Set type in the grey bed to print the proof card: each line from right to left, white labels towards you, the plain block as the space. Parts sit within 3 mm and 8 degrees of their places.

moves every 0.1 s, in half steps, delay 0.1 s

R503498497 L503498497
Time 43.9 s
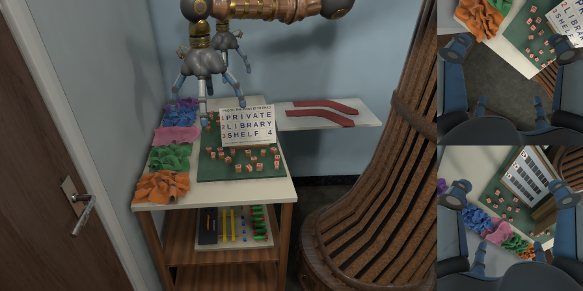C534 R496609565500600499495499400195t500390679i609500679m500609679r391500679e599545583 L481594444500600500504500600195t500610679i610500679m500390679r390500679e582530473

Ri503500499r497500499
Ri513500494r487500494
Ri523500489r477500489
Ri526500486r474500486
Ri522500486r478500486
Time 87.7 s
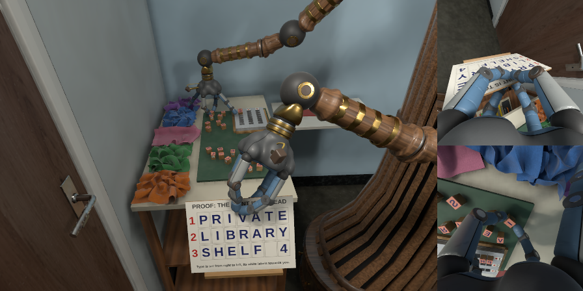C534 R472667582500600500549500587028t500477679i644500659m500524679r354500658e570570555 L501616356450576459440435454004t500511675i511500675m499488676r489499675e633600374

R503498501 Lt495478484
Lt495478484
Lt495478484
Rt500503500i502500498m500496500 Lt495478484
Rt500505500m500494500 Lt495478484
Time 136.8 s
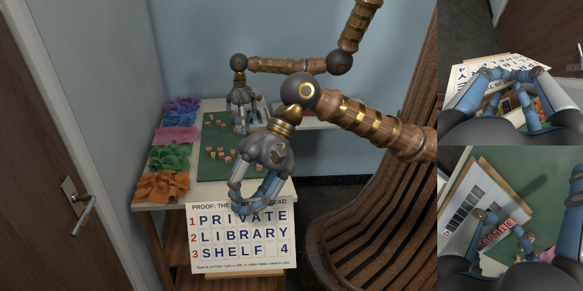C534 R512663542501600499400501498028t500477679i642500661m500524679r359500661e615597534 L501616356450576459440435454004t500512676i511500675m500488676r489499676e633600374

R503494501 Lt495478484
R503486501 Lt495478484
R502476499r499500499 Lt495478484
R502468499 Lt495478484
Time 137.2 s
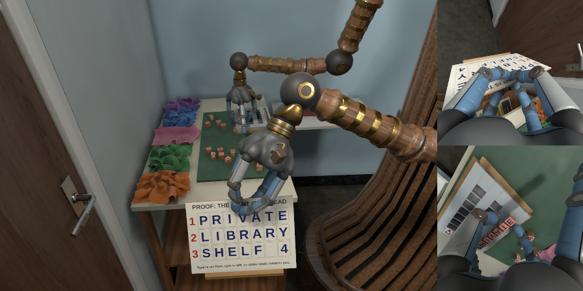C534 R512661542501600499400501498028t500477679i646500658m500524679r355500658e615597534 L501616356450576459440435454004t500512676i511500675m500488676r489499676e633600374

R498466490502508499500 Lt495478484
R488470473502520499500 Lt495478484
R475480450500536500500 Lt495478484
R461490428500554500500 Lt495478484
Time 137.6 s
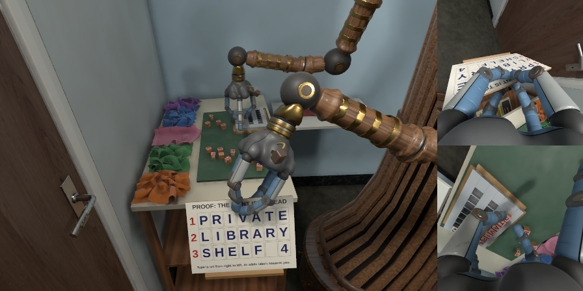C534 R509655538501600500400501509028t500477679i646500658m500524679r354500657e613597535 L502616356450576459440435454004t500512676i511500675m500488676r489499676e633600374

R454498413500566500500 Lt495478484
R454500409501568502500 Lt495478484
R454498409501568502500e444484492 Lt495478484
R452496408501570502500e439480490 Lt495478484
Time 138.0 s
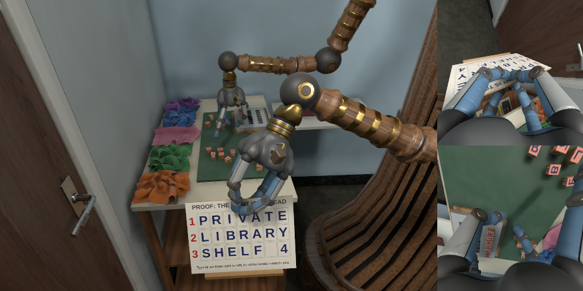C534 R498655517502600500421501561028t500477679i646500658m500524679r354500657e599593533 L501616356450576459440435454004t500512676i511500675m500488676r489499676e633600374

R451500406499572503500e436478481 Lt495478484
R450508404499572503500e437478472 Lt495478484
R451514406499570503500e437476467 Lt495478484
R452518410500568504500e439474462 Lt495478484
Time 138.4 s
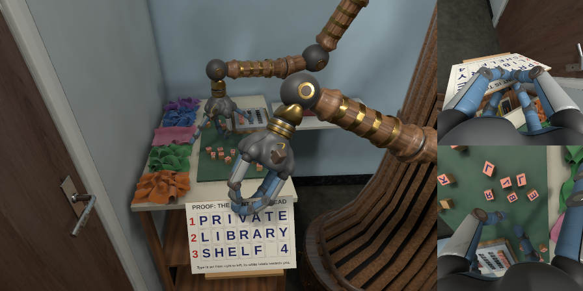C534 R488656499502600501458500591028t500477679i646500658m500524679r354500657e588590530 L501616356450576459440435454004t500512676i511500675m500488676r489499676e633600374

R460518421500560504500 Lt495478484
R473514446499542503500 Lt495478484
R486510474497524503500 Lt495478484
R496506491497510503500 Lt495478484
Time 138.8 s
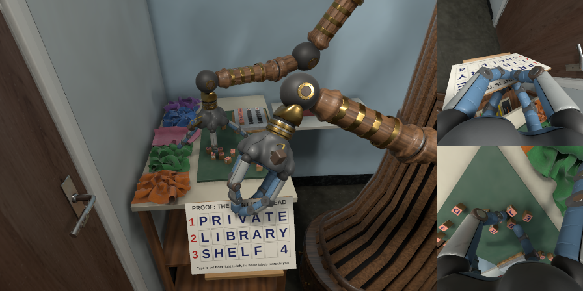C534 R480660484501600501496499600028t500477679i646500658m500524679r354500657e577584522 L501616356450576459440435453004t500512676i511500675m500488676r489499676e633600374

R499502498 Lt495478484
Lt495478484
R501498502500500500500 Lt495478484
Lt495478484
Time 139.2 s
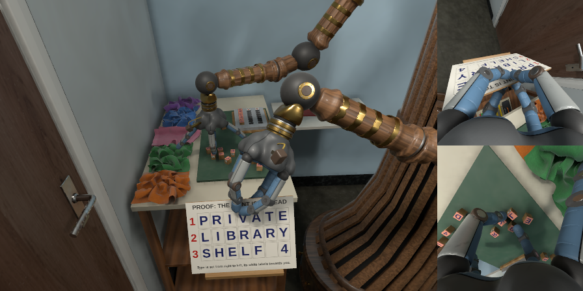C534 R479660483500600500499500600028t500477679i646500658m500524679r354500657e576584521 L502616356450576459440435453004t500512676i511500675m500488676r489499676e633600374

R503498501 Lt495478484
Lt495478484
Lt495478484
R503498503 Lt495478484
Lt495478484
Lt495478484
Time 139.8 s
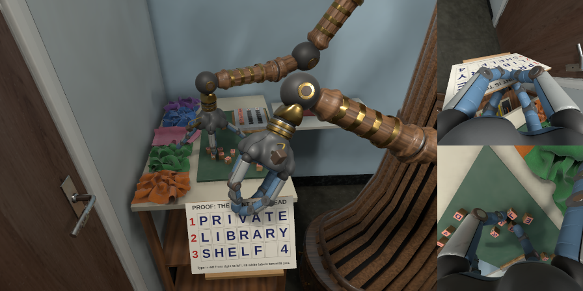C534 R479660483500600500499500600028t500477679i646500658m500524679r354500657e576584521 L501616356450576459440435453004t500512676i511500675m500488676r489499676e633600374

Lt495478484
Lt495478484
Lt495478484r533516472
R498506501 Lt495478484
R492518501498502501500 Lt495478484
R492522501 Lt495478484
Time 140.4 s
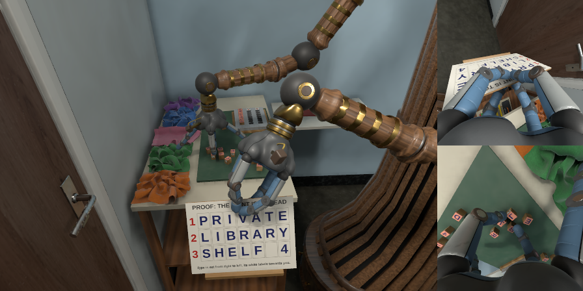C534 R478663483500600500499500600028t500477679i646500658m500524679r354500657e575584520 L502616356450576459440435453004t500512676i511500675m500488676r489499676e633600374

R496522502 Lt495478484
R501518502 Lt495478484
R503512501 Lt495478484
R503504501501500502500 Lt495478484
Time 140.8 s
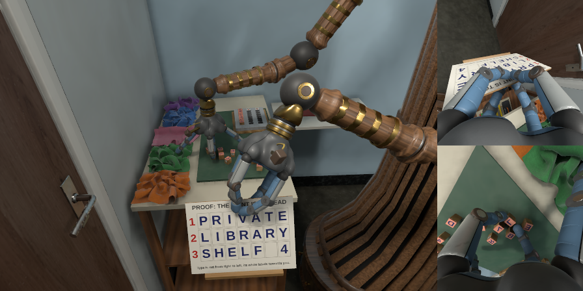C534 R478667483501600500500500600028t500477679i646500658m500524679r354500657e575583520 L501616356450576459440435453004t500512676i511500675m500488676r489499676e633600374

Lt495478484
R503500501 Lt495478484
Lt495478484
Lt495478484
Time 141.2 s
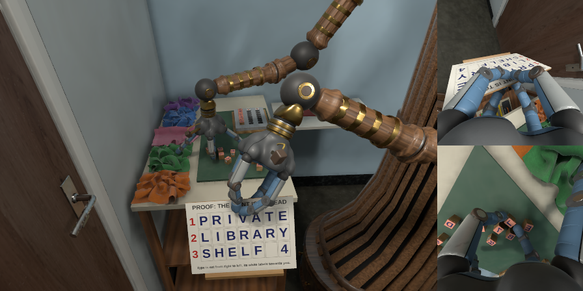C534 R478667483500600500500500600028t500477679i646500658m500524679r354500657e575584519 L501616356450576459440435453004t500512676i511500675m500488676r489499676e633600374

Lt495478484
Rt500505500m500495500 Lt495478484
Rt500506500m500494500 Lt495478484
Rt500506500m500494500 Lt495478484
Rt500506499m500493499 Lt495478484
Rt500503498m500495497r501500502 Lt495478484
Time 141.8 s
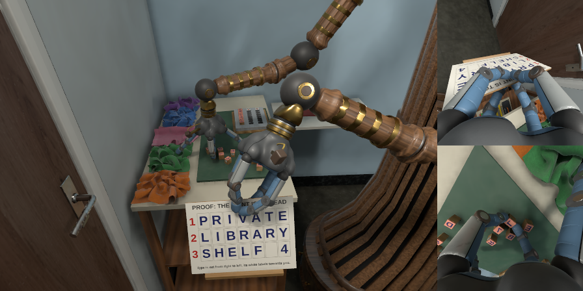C534 R478667483500600500500500600019t500481680i646500658m500520680r354500657e575584519 L501616356450576459440435453004t500512676i511500675m500488676r489499676e633600374

Ri498500502r503500503 Lt495478484
R503494501i496500503r505500504 Lt495478484
R503484501i496500503m500496498r507500505 Lt495478484
R503472503 Lt495478484
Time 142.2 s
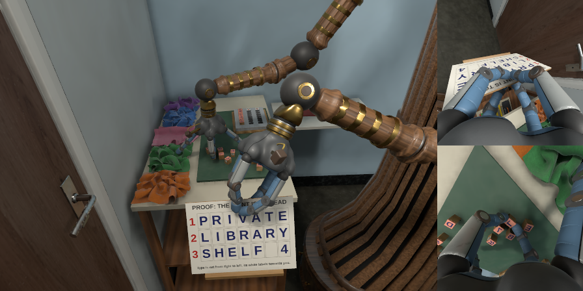C534 R478667483500600500500500600018t500481679i644500660m500519679r357500660e575584519 L501616356450576459440435453004t500512676i511500675m500488676r489499676e633600374

R503462501i495500504r503500503 Lt495478484
R506458508500496500500 Lt495478484
R514460527501488502500 Lt495478484
R526466552503476501500e527514531 Lt495478484
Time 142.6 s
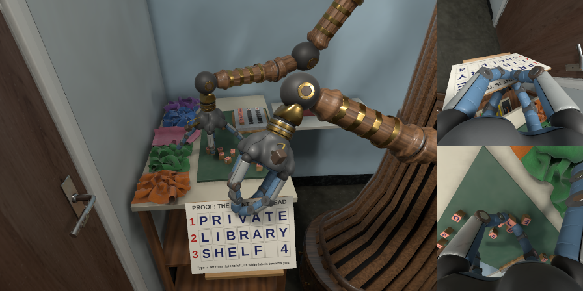C534 R478660484500600500498500600019t500482679i638500664m500520679r361500664e576584521 L501616356450576459440435453004t500512676i511500675m500488676r489499676e633600374

R542468584505460502500e548522542 Lt495478484
R554472605505450502500e566528540 Lt495478484
R558484610507446501500e573528531 Lt495478484
R558494610509446500500e572526522 Lt495478484
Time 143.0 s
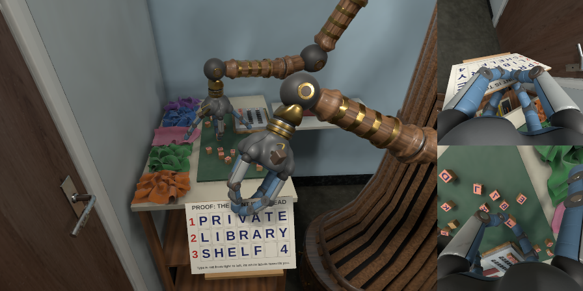C534 R486652500496600502471497596019t500482679i637500665m500520679r362500665e588590528 L501616356450576459439435453004t500512676i511500675m500488676r489499676e633600374

R557500610509446500500e569522512 Lt495478484
R557502610511448500500e568520504 Lt495478484
R558502610511448500500 Lt495478484
R558500610513446499500 Lt495478484
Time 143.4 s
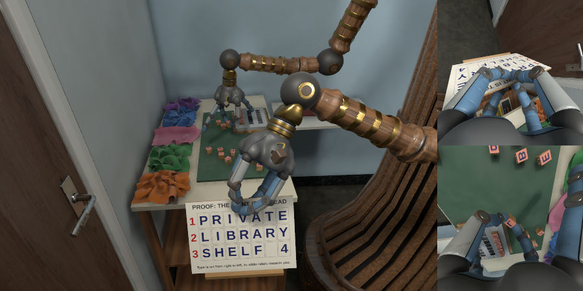C534 R498652524493600505436491576019t500482679i637500665m500520679r362500665e606596530 L502616356450576459440435453004t500512676i511500675m500488676r489499676e633600374

R557500610513446499500 Lt495478484
R556500609512448497500 Lt495478484
R556502609514448496500 Lt495478484
R556504609514448498500 Lt495478484
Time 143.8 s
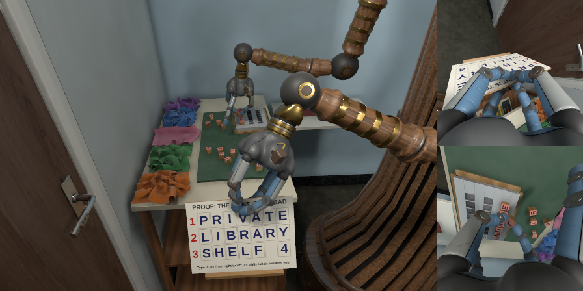C534 R510652548490599509411487543019t500482679i637500665m500520679r362500665e618599525 L502616356450576459440435453004t500512676i511500675m500488676r489499676e633600374

R557512606514450498500 Lt495478483
R548518592514456496500 Lt495478483
R533516562509470496500 Lt495478484
R520512535505484498500 Lt495478484
